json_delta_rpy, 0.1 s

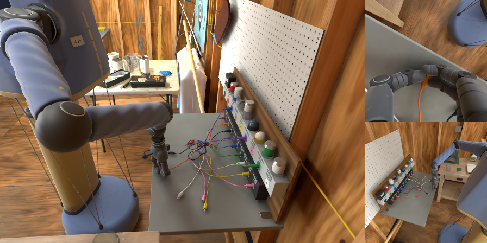R 573 -191 6, 3 4 -100, -69 72 0, 0, tips 0 -12 158, 15 1 154, -15 14 160. Base. Camera 874 -969 837, -21 81 -54, 97 26 1

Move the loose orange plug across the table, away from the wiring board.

{"arm": {"position": {"x": 5.9, "y": 5.2, "z": -0.3}, "thumb": {"thumb_x": 0.0, "thumb_y": -3.0, "thumb_z": 3.0}, "index": {"index_x": 0.0, "index_y": 2.0, "index_z": 2.0}, "middle": {"middle_x": 0.0, "middle_y": 3.0, "middle_z": 2.0}}}
